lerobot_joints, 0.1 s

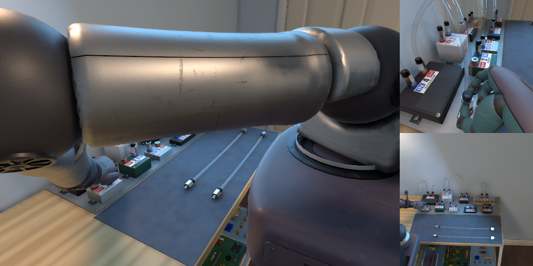R joints -55 86 -53 90 -4 16 152, 641 18 60, 63 -5 -77, -1 -100 5, 5, tips 17 33 107, 18 61 109, 6 45 62, -10 43 56, -22 42 51. Torso joints 756. Base. Camera 81 360 451, 46 -79 -40, -87 -49 -3
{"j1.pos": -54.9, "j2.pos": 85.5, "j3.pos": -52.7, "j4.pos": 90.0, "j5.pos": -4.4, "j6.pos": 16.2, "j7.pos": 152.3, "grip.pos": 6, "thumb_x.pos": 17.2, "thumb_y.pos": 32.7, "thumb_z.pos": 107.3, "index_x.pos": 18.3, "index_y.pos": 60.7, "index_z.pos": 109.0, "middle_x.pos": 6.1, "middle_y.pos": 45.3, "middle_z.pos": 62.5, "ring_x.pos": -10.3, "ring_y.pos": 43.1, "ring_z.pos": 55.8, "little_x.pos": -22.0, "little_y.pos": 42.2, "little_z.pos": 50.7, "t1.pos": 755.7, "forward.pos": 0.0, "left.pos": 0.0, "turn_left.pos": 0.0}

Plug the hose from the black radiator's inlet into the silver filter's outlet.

{"j1.pos": -54.6, "j2.pos": 86.8, "j3.pos": -52.6, "j4.pos": 89.1, "j5.pos": -4.1, "j6.pos": 16.2, "j7.pos": 152.7, "grip.pos": 0, "thumb_x.pos": 18.3, "thumb_y.pos": 57.6, "thumb_z.pos": 88.3, "index_x.pos": 24.1, "index_y.pos": 34.7, "index_z.pos": 88.0, "middle_x.pos": 6.1, "middle_y.pos": 44.9, "middle_z.pos": 62.7, "ring_x.pos": -10.6, "ring_y.pos": 42.6, "ring_z.pos": 55.6, "little_x.pos": -21.4, "little_y.pos": 41.8, "little_z.pos": 51.1, "t1.pos": 755.5, "forward.pos": 0.0, "left.pos": -0.3, "turn_left.pos": 0.0}
